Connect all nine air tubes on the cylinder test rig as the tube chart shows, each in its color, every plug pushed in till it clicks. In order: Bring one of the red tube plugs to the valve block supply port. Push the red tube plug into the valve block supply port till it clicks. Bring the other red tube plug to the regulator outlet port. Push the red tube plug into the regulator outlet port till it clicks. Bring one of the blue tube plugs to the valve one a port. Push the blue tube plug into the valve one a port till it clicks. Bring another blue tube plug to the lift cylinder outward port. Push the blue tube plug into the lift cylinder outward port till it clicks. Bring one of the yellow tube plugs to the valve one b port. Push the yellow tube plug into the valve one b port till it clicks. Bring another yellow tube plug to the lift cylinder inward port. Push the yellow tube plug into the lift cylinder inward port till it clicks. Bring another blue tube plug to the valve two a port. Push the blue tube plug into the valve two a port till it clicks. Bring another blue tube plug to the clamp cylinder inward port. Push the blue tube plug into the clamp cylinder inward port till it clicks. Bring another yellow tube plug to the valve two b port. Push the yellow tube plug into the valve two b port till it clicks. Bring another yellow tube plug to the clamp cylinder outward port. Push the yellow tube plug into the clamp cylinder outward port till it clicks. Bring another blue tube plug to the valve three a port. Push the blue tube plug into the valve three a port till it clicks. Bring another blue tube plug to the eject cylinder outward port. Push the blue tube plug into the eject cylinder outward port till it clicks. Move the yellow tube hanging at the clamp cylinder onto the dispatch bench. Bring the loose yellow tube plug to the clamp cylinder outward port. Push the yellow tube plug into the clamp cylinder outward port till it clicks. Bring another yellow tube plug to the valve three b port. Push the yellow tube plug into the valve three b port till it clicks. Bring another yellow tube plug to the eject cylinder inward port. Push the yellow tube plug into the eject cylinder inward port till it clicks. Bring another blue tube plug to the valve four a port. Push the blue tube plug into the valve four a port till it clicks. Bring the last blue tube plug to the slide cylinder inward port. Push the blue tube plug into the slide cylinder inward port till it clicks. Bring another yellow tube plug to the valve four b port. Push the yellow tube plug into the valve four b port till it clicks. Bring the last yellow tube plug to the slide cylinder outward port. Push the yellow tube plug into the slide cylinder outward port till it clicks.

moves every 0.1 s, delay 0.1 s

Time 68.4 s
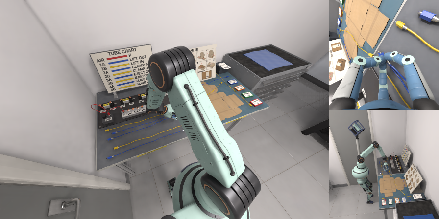C553 R529668366570567527437574477000t500496640i510502643m490502644e507548319 E480553

R501508500
R501515499
R500516500
R500514500
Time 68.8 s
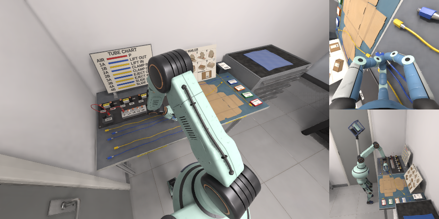C553 R530672365570567526438575477000t500496640i510502643m490502644e506551320 E480553

R500511500
R500508500
hold
hold
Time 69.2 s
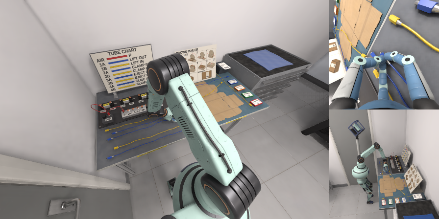C553 R530677366570567526438575477000t500496640i510502643m490502644e505555322 E480553

hold
Rt500516489i469486474m531486473
Rt500504498i483494489m517494489
Rt500488504i501504500m499504500
Rt500483506i509509503m491509503
Ri510510503m490510503
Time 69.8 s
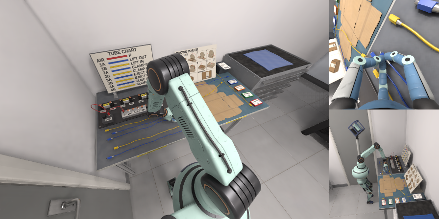C553 R530677366570567526438575477003t500493641i510502643m490502644e505555322 E480553

Ri510509503m491510503
Rm493508503
Ri507506503m493508502
Ri506506503
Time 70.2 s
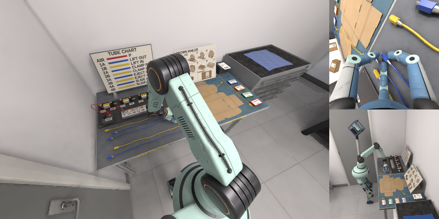C553 R530676366570567526438575477023t500479646i517509645m483508645e505555322 E480553

Ri506507503m493508502
R499501500i506507503m493508503
Ri507507503
Ri507507503m493508503
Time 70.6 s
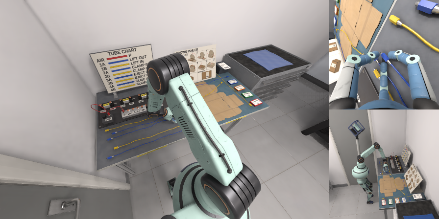C553 R530676366570567526438575477025t500479646i518509645m482510645e505554322 E480553

Ri506507503m494508503
Ri506507503
Ri506508503m494508503
Ri506508503
Ri506508504m494509504
hold
R502503501t500511500i492497501m508497501
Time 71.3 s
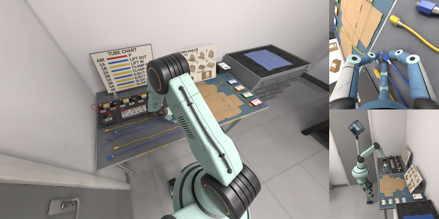C553 R529676366570567527438575477027t500479646i518510647m481510647e505554322 E480553

R506504503t500504499i494498498m505498498
R509505504t500515493i479489489m520489489
R506503503t500525485i468482475m532482476
Rt500529480i464480467m536480467
